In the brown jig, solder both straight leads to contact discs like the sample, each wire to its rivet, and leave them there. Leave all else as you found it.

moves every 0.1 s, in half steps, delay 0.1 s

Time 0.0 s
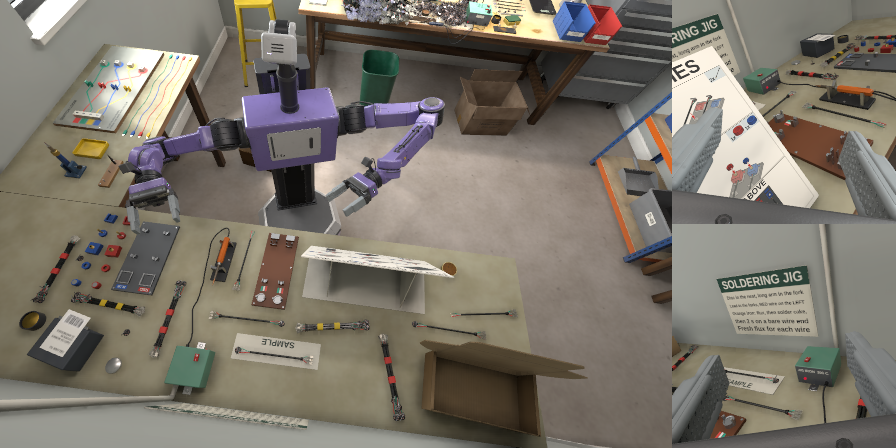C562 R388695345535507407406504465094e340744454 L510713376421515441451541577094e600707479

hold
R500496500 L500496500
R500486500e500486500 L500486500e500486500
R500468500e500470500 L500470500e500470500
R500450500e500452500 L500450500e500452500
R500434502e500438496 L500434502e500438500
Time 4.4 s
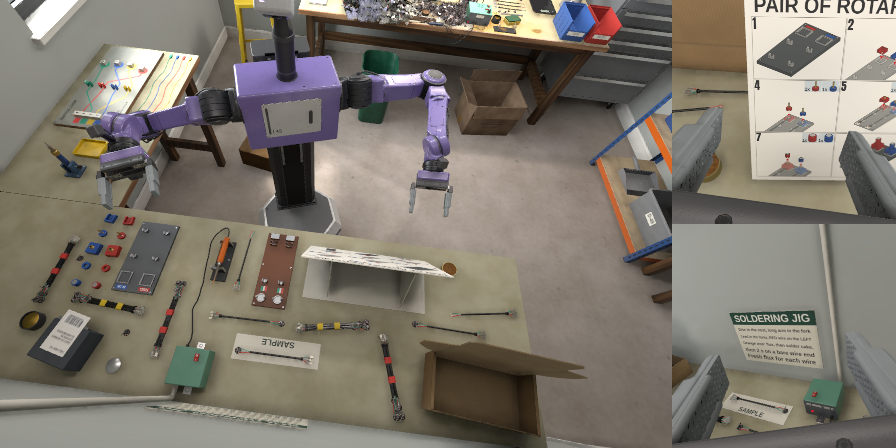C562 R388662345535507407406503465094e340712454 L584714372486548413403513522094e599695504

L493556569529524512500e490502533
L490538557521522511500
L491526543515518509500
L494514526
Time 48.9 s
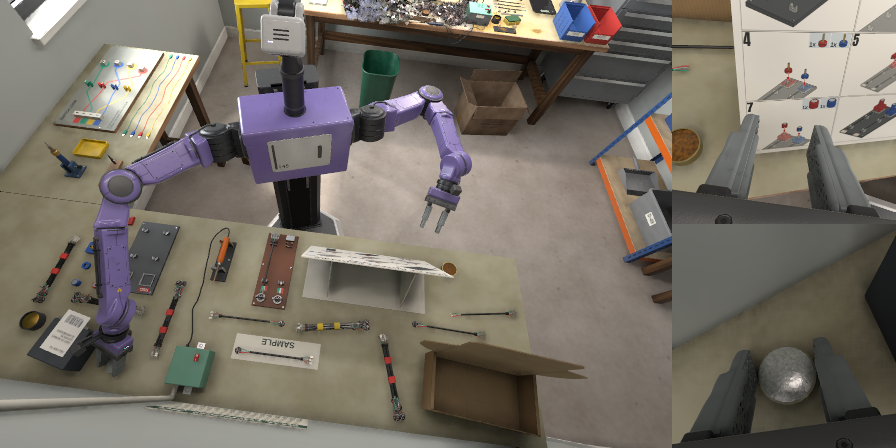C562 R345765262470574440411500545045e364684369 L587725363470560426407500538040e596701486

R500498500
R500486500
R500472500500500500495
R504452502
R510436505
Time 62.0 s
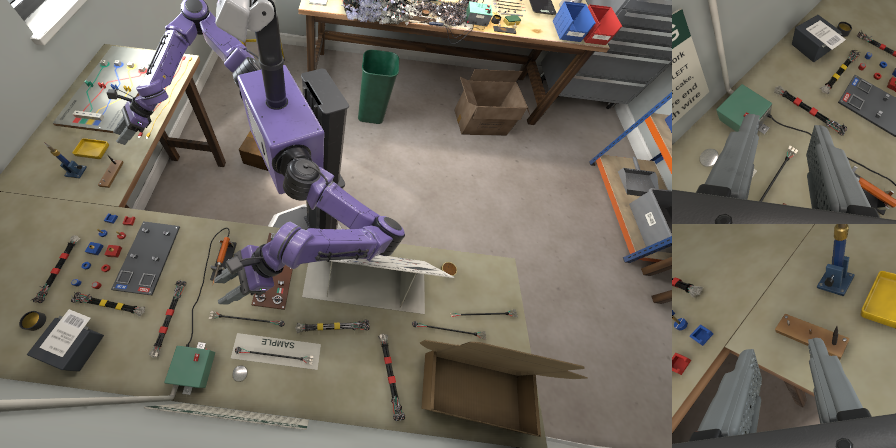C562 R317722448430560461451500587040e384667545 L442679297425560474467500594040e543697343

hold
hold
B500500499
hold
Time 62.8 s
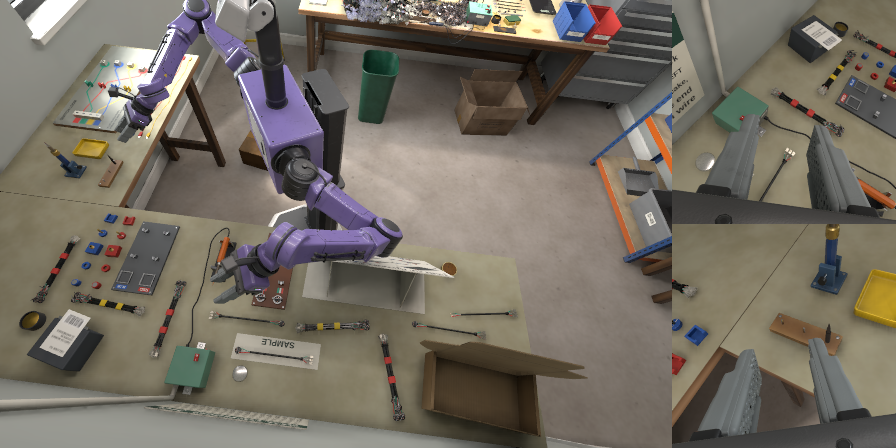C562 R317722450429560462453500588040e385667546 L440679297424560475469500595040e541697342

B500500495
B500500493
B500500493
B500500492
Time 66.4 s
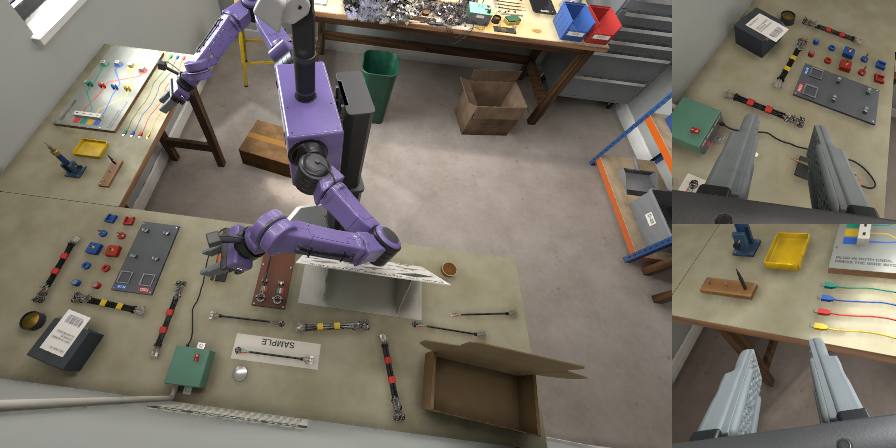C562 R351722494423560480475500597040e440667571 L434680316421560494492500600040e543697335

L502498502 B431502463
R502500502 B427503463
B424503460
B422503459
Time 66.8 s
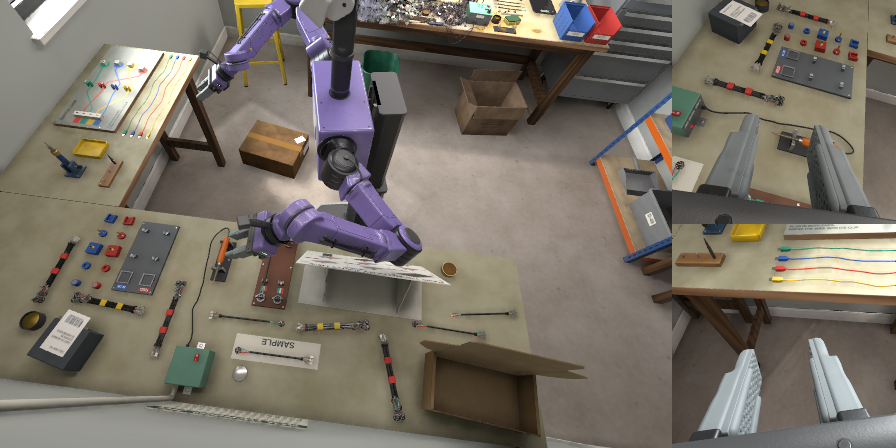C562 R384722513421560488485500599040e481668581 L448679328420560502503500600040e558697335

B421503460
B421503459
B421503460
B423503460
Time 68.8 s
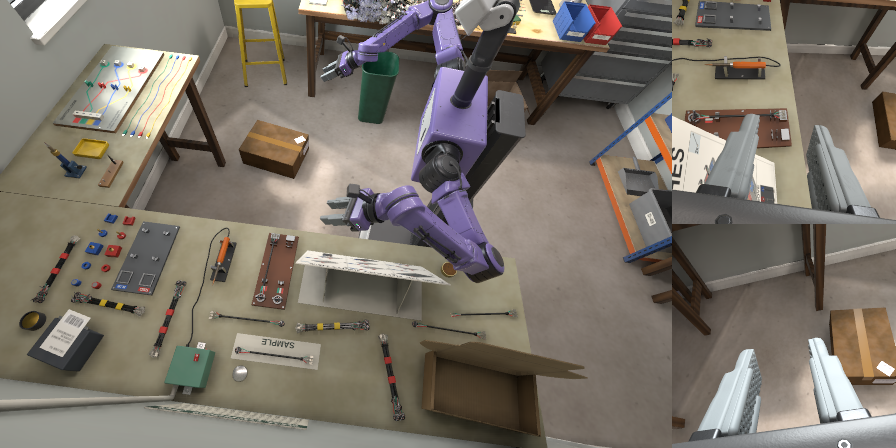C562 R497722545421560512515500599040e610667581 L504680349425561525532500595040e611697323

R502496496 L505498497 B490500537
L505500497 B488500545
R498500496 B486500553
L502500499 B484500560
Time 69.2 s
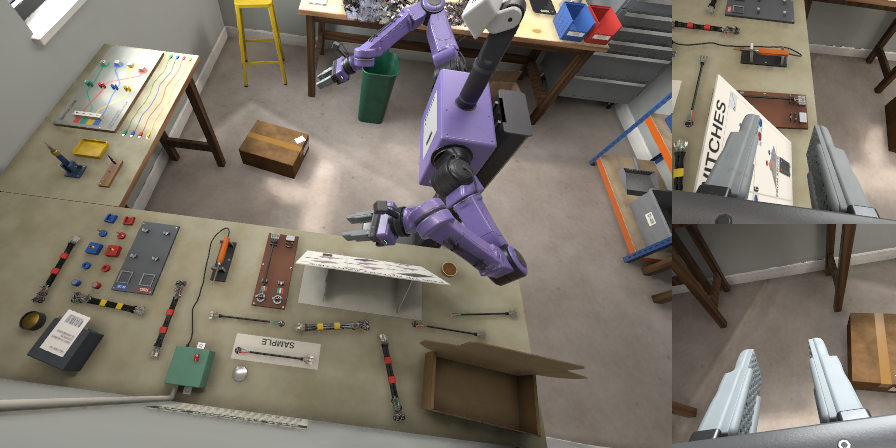C562 R491722529420560503504500600040e599667578 L521680335422560517521500598040e630697322

R501500497500498500500 B483499566
L504498499 B481499573
B480499578
B479499582
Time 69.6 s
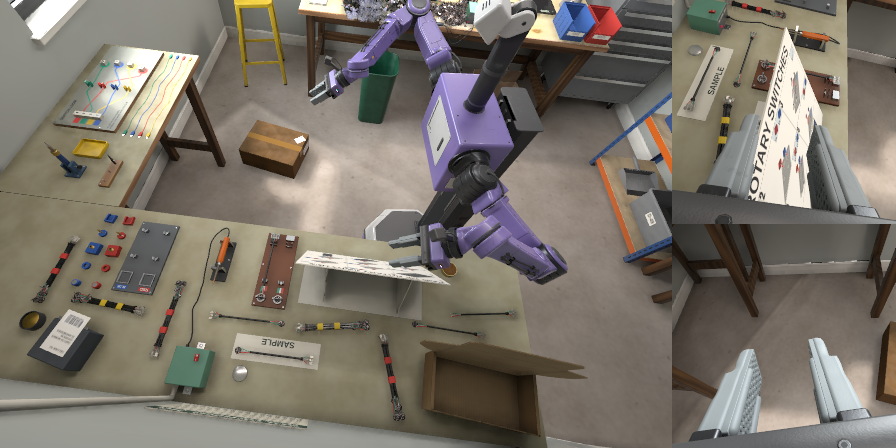C562 R486722502421560487484500599040e582667570 L551680317420560502502500600040e661697325

R500498500 B478498587
L502500500 B477498591
B476498594
B476498594
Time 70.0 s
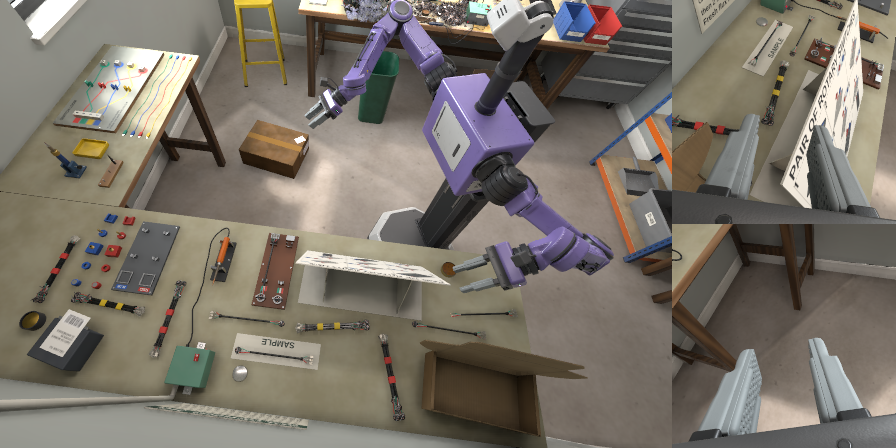C562 R486722467426560469461500592040e563667556 L593680303422560483479500598040e698697337

R500500500 B475498595
B475498595
B475498595
B476498594
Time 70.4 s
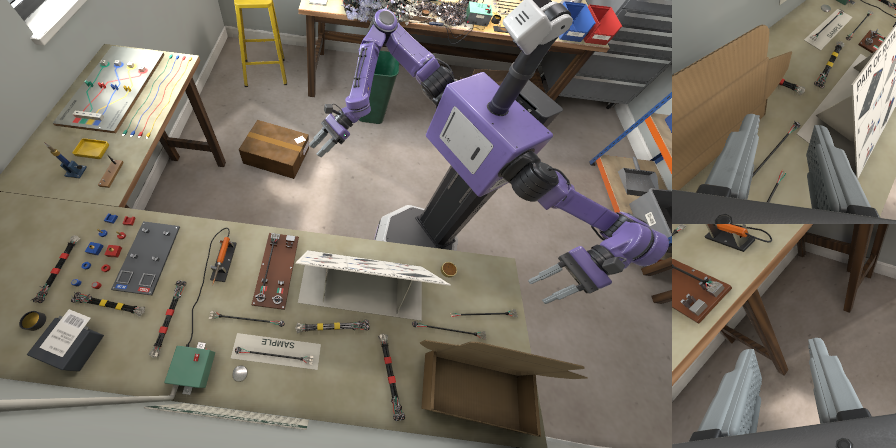C562 R495722431436560452440500580040e548667537 L640680299429560464455500589040e733697359

B477498591
B478498587
B478498583
B479498578
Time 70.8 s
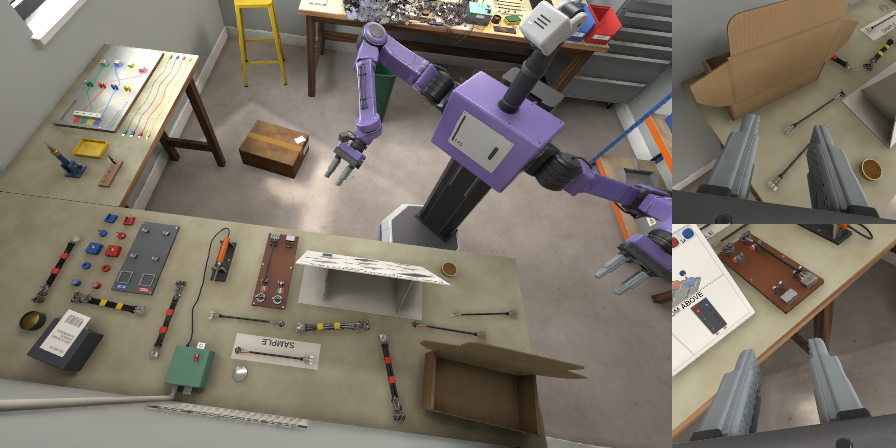C562 R512722400450560438422500563040e538667515 L684680306439560448435500576040e760697386

B481498573
R501500503 L499498502 B483498567
B484498560
R496502502 L496500499 B485499553
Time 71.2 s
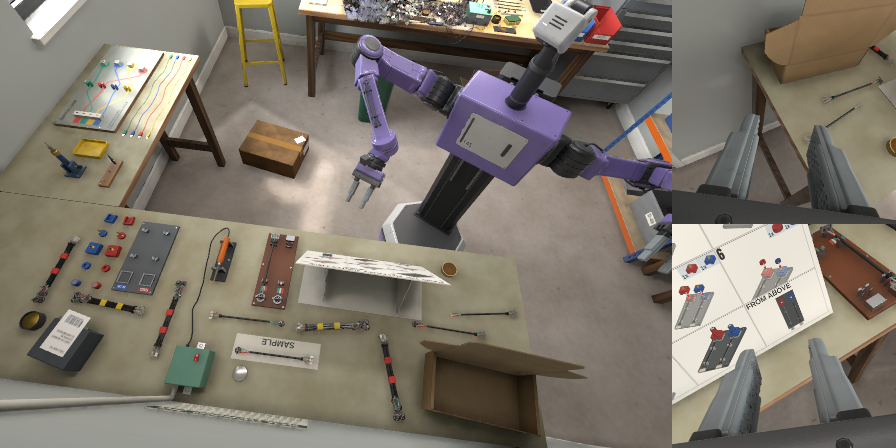C562 R530722379462560429412500547040e534667497 L717679320450560438422500562040e776697412

B487499545
L497500500 B490499538
R499500501 B492499531
B494499523
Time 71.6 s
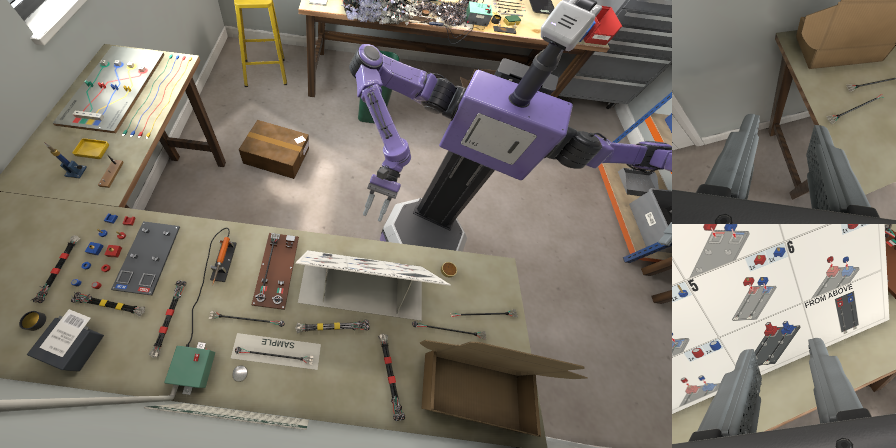C562 R542722369470560426407500537040e533667487 L735679331458560432415500553040e784697429

L497500497 B496499514
R497500503500502500500 L496500498
hold
hold
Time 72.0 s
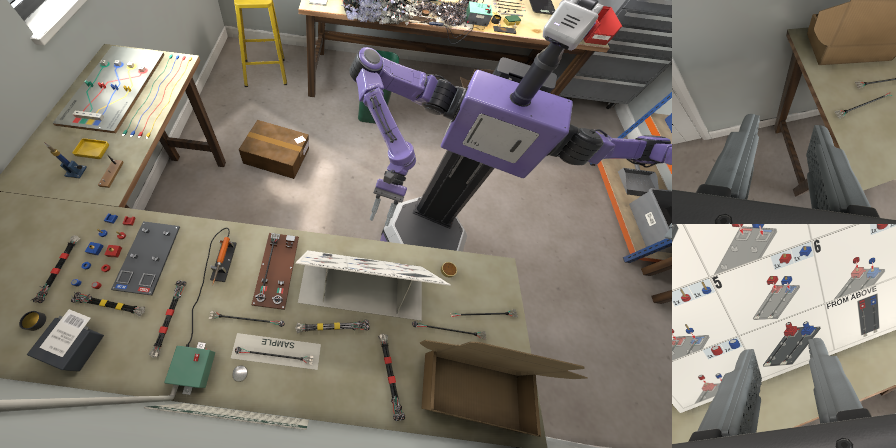C562 R545722367472560425406500535040e533667484 L738679333459560431414500551040e785697433

hold
hold
hold
R526508490501498499500 L478512493500508500500 B500500500
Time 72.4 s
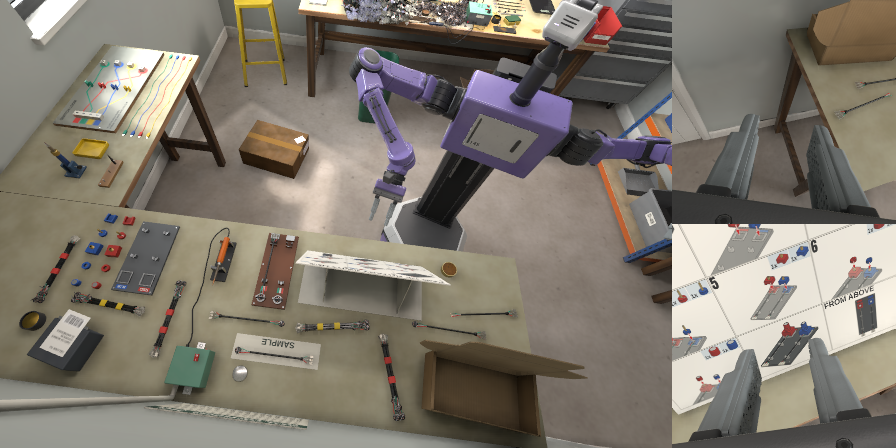C562 R545722367472560425407500535040e533667485 L738680333459560431414500551040e785697433

R552520480504496499536 L451528485500516500518
R588536472504498499500 L419546474500526500500
R610546470503502500500 L400560464499532501500
R627556479497512503500 L386570461499538501500
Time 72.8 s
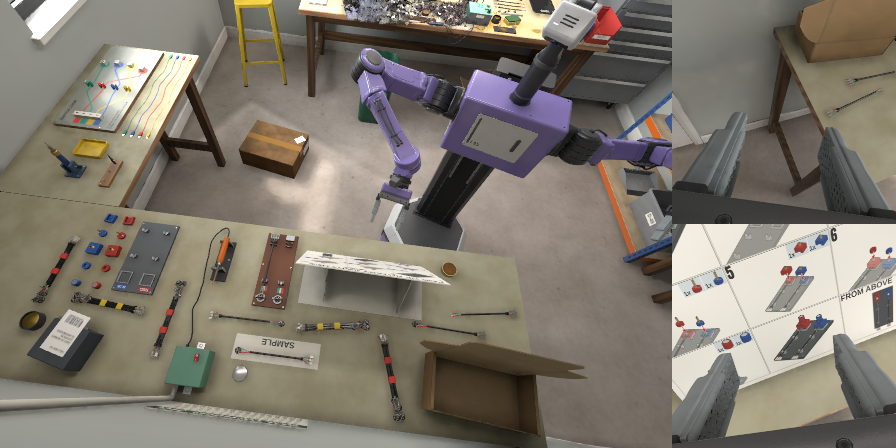C562 R554726364472562426406500535076e534663475 L729685330453560436420500559058e785698428

R634560486491518502500 L379574462499540501500
R636560492487526504500 L376576462499542501500
R638560494486530505500 L377578463499540501500
R638556488487532506500 L379580462499540501500
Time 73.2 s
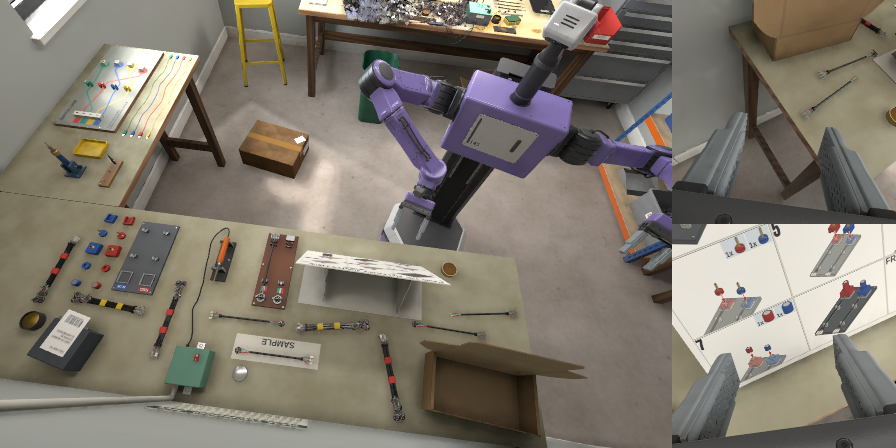C562 R574735362463558427411499545076e542659451 L711696324440560447434500575058e785697418

R638552482488532505500 L380584463500540503500
R639546471491532505500 L383586463500540503500
R638542461496532501500 L384588465500538503500
R634534448500532500500 L386588466497538503500
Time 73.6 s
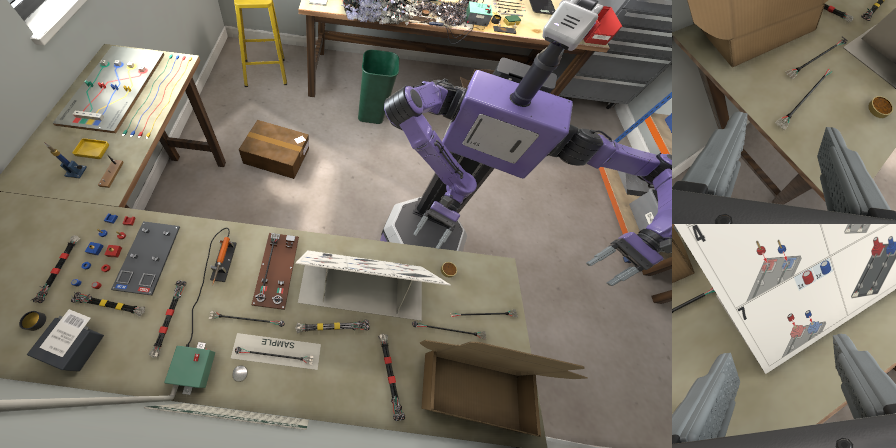C562 R594742358449553432420500560076e563662425 L693708318430559460450499587058e782694405

R629528440504528496500 L386592466497538503500
R615528439506524495500 L388594466499538501500
R595532444506518492500 L391596467499536501500
R566538459505512493500 L391596467499536501500
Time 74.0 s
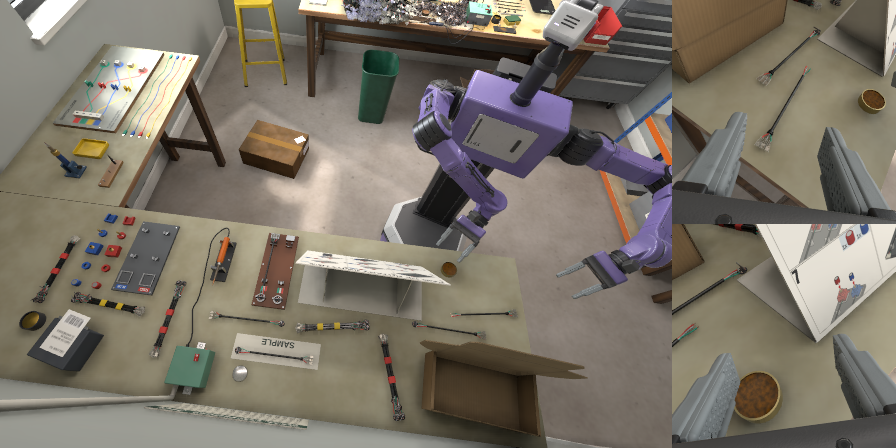C562 R612747349441555441429500571076e582670413 L676722313423558475468500595058e775690389

R540542472e538534482 L392596468499534501500e420496394
R519532485e526528487 L395594468499534501500
R507520493501500499500e513514494 L401592471500532503500
L413582473500528503500
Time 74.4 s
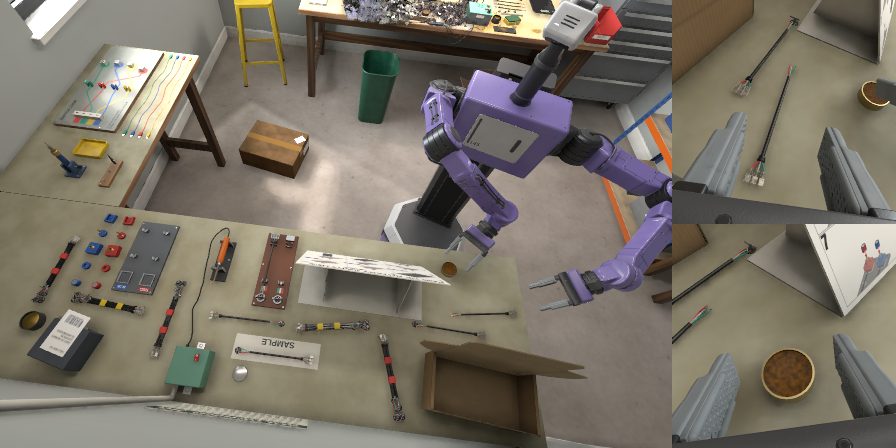C562 R617752346440557444431500573076e588675410 L661736308419558489486500599058e763690374

L429568478500524503500
L453544486
hold
hold
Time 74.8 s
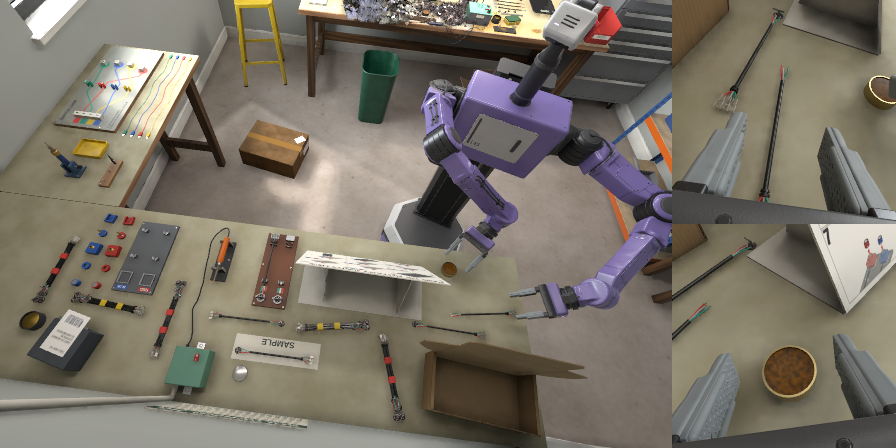C562 R617752345440558444431500573076e588675410 L652745306418557497496499600058e753693366

L497502500
hold
hold
R493512493 L490518498
R489522488500500500495 L485538498500500500466
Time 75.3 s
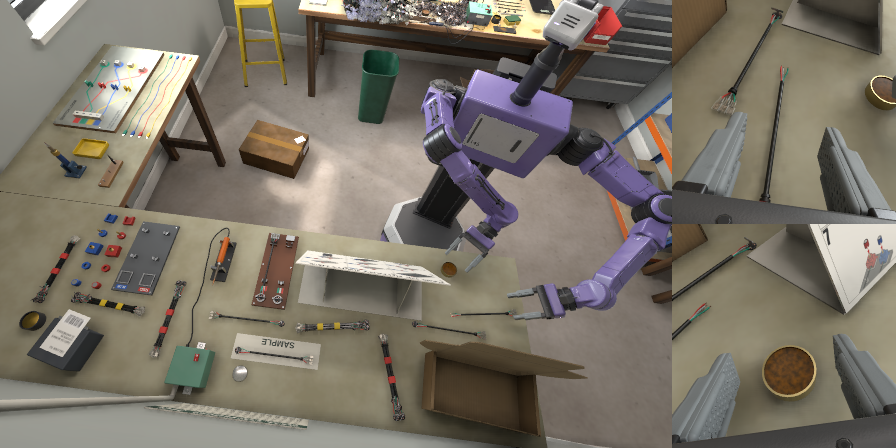C562 R617752346440557444431500573076e588675410 L651745306418557497496500600058e753693366

R485536484 L475564496
R485542484500500500495 L469580496
R488544487 L469584496
R492540494 L475578499
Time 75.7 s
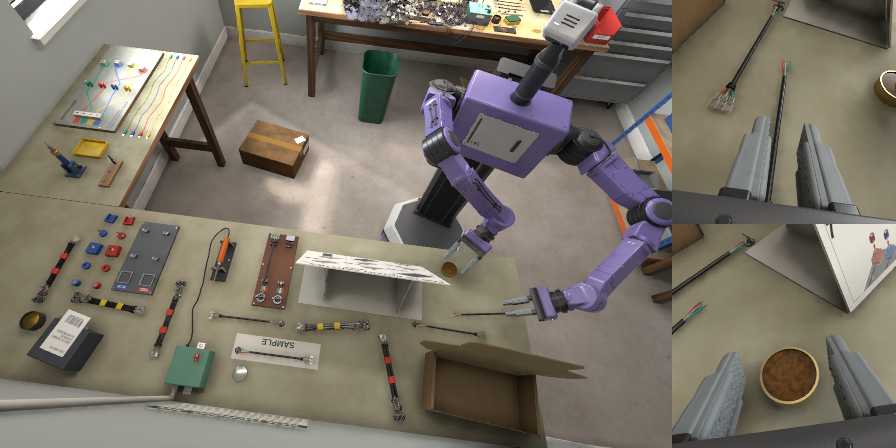C562 R615757343440557444431500573066e588679409 L648754305418557497497500600024e748698363

R496534498 L485564498
R497528500 L490546501
R500520500 L497528500
L499516501
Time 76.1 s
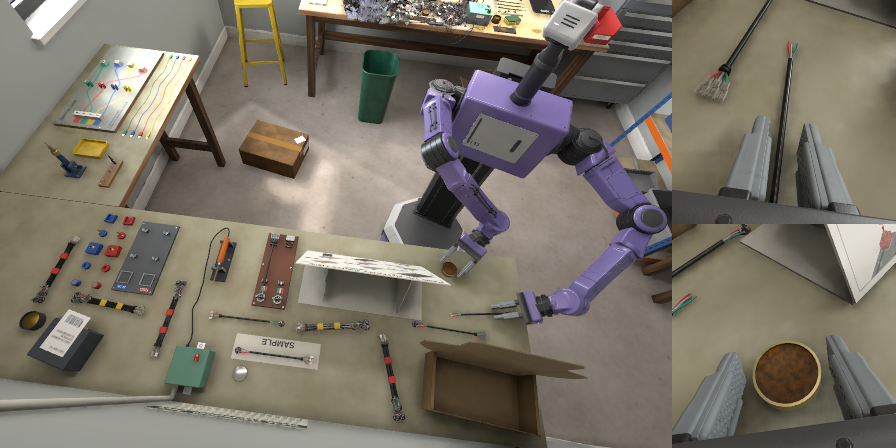C562 R614762343440557444431500573066e588683408 L645763305418557497497500600024e745702362

L500506500
hold
hold
R500500500500500500460 L500500500500500500476
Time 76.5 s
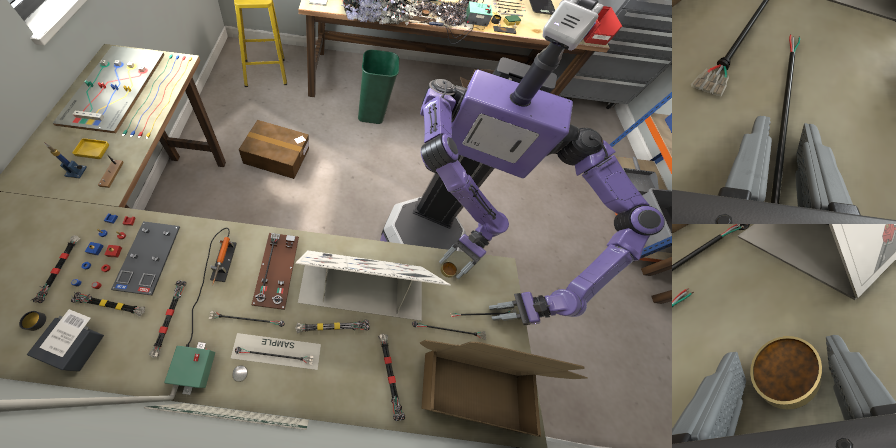C562 R614763343440557444431500573066e588683408 L645765305418557497496500600024e745702362

R500500500500500500460
R500500500500500500460
R500498500500500500490
R499496501500500500490 L500498500
R499486501500500500490 L500488500
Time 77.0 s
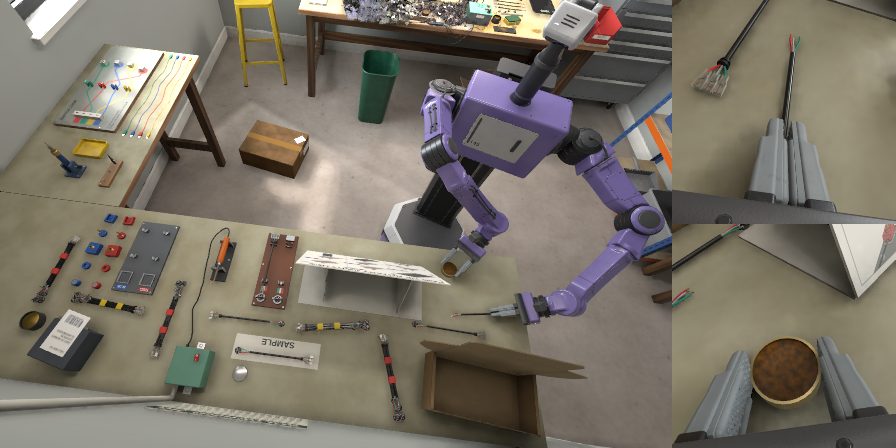C562 R614763343440557444431500573052e588683408 L645765305418557497496500600005e745702362

R499472501 L500472500
R498456504 L504452502500498500500
R495444510 L508434503500496500500
R486438529500502500500 L520416504500488500500
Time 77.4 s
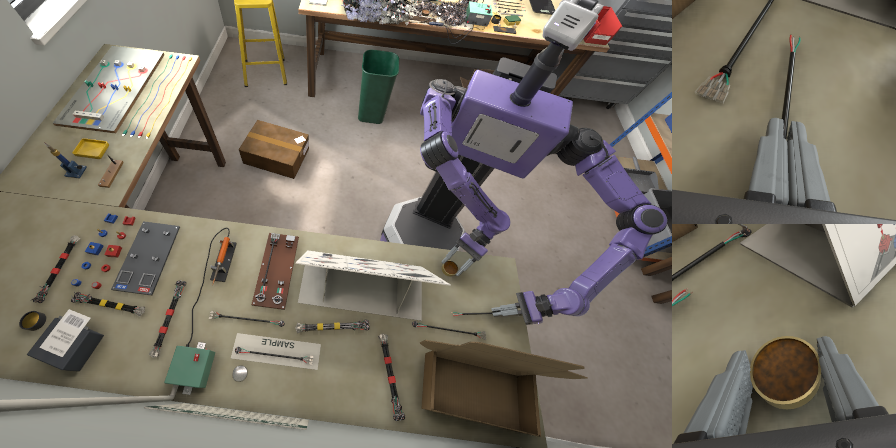C562 R614758343440558444431500573052e587680409 L646760305418557497496500600005e747699362

R475440550 L532400506500482500500
R460444577 L546388509500472500500
R447448597500504500500 L556378511500466500500
R435452610 L564374514500462500500
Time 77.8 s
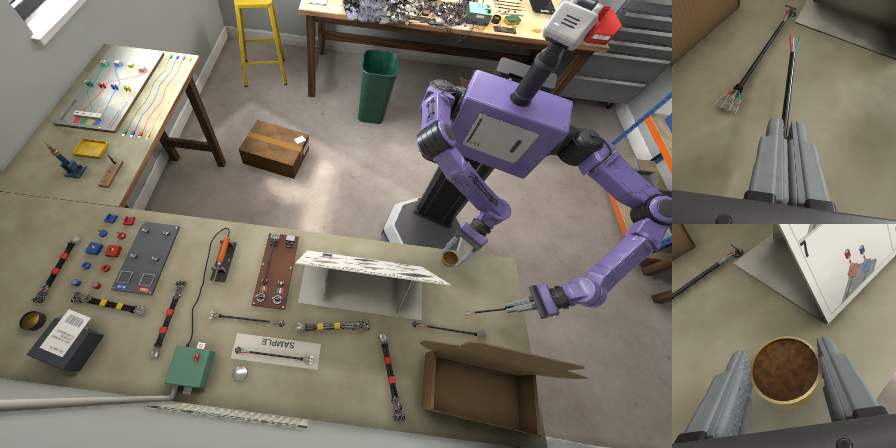C562 R609750352440558444432500573052e580671413 L651744306419557487484500599005e756692368

R427456615499506501500 L569372513500460500500
R414460608499506501500 L572372513500458500500
R402466594500506500500 L573372512500456500500
R389474568500508500500 L574374513500454500500
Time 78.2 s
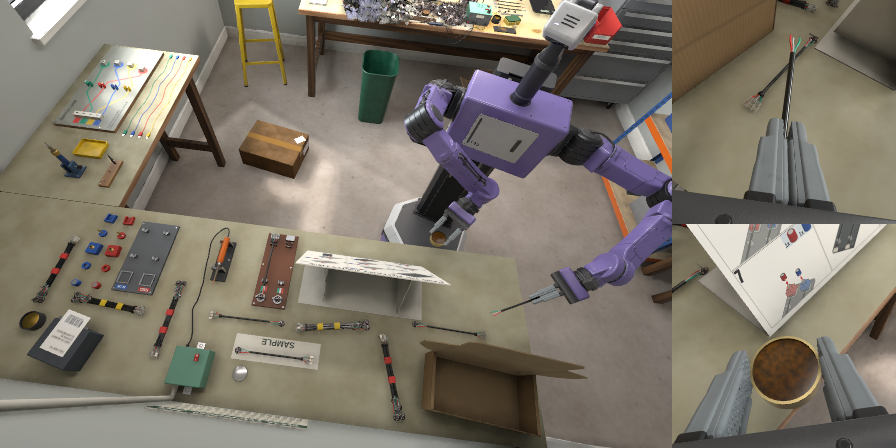C562 R598743368439557445433501574052e568662421 L662725308423557470464500593005e768687378

R382482543 L577376514500454500500
R389492515500508500500 L580378514500452500500
R404498498 L584378512500452500500
R435502491 L589380514500450500500
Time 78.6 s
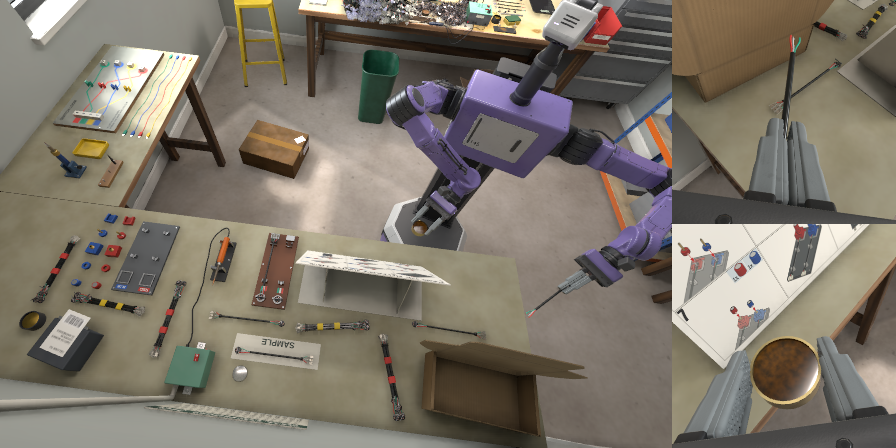C562 R581741373437557447436501577052e556659432 L673707310433557453443500582005e775689388

R464500493 L591382514500450500500
L593386516500450500500
L590392516500450500500
L580404514500456500500
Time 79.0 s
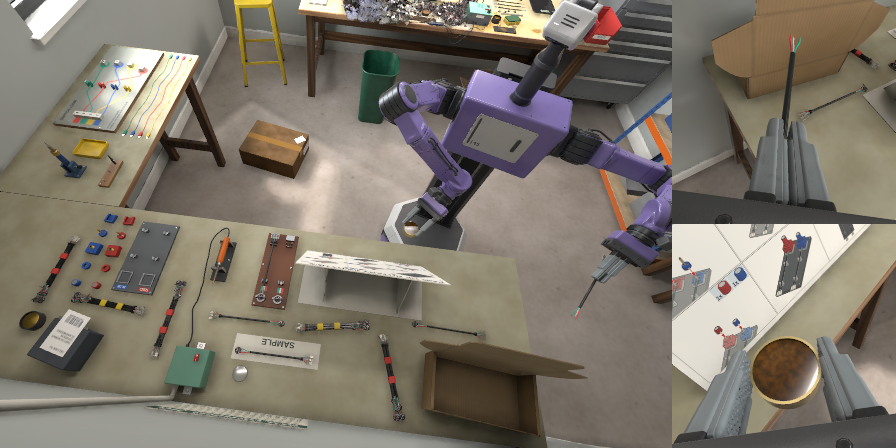C562 R577742372437557448436501577052e553660434 L687689312446556437424500565005e778691394

L566422513501462499500
L545448508501474499500
hold
L510488502
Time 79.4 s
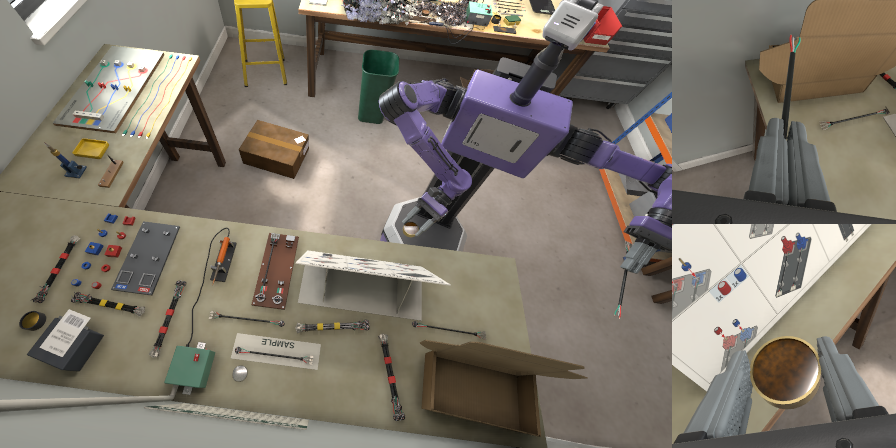C562 R577742372437557448436501577052e553660434 L695680314457557430414500552005e778690394

hold
R500500500
hold
hold
B498500494
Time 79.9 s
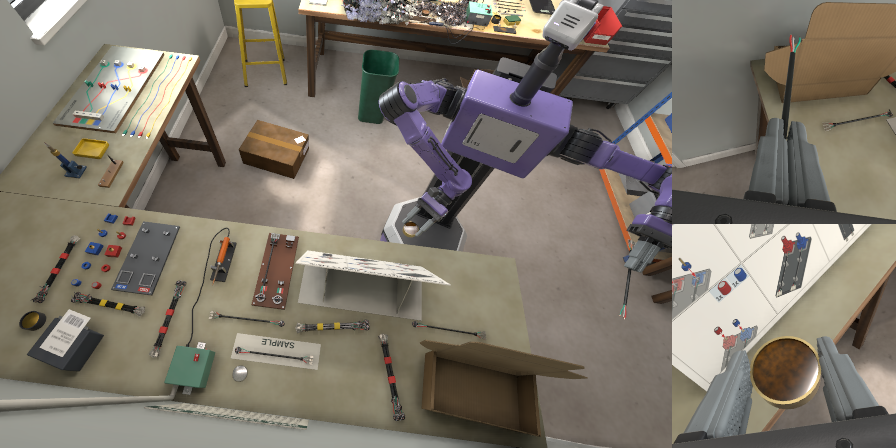C562 R577742372437557448436501577052e553660434 L695679314458557429414500551005e778690394

B494500484
B490500470
R498498504 L498498504 B486501458
Re507494499 B482501447
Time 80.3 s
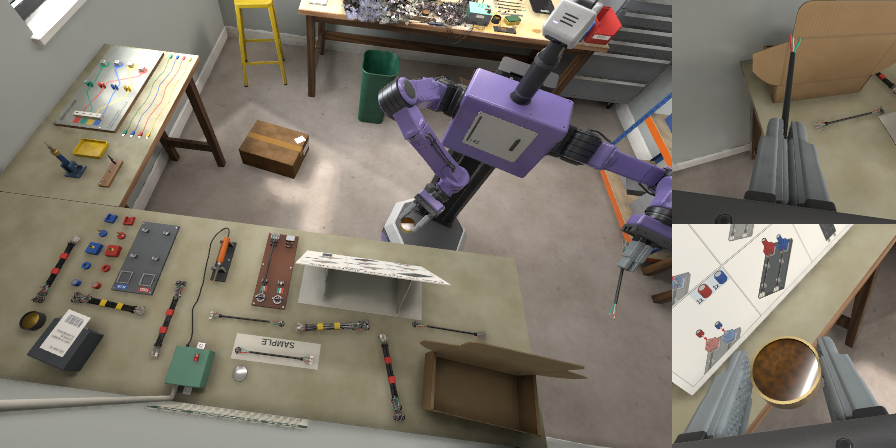C562 R572742380434557452442500581052e553660445 L687679315453557432418500557005e774690390

L496498501 B478501438
R499498504 B475502430
R499498504502502501500 L499498502 B473502422
R499500504 B471502417
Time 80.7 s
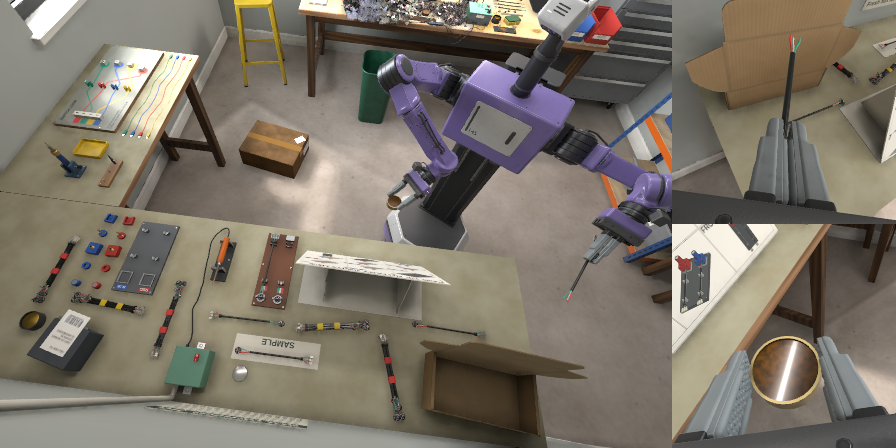C562 R562742408426557465458500591052e556659474 L662679322442557442430500571005e762690378

B470502416
B470502414
B470503414
B471503416
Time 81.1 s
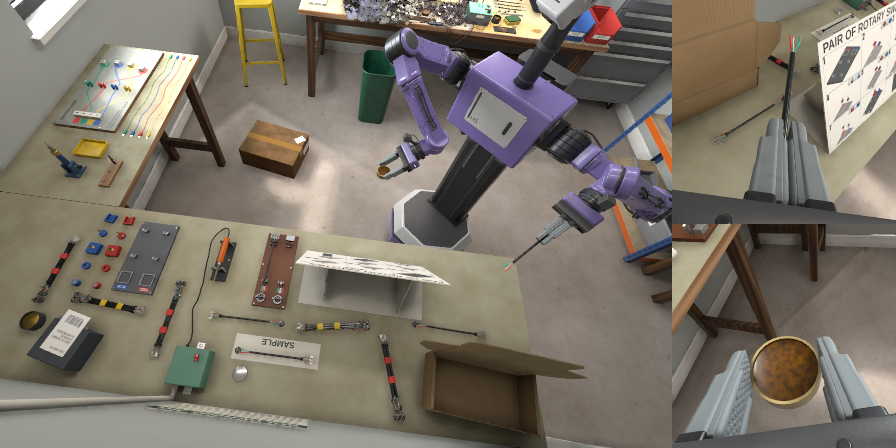C562 R557742444420557484481500598052e566659509 L634679337430557457448500585005e745690368

B472502421
B475502429
B477502436
B481502444
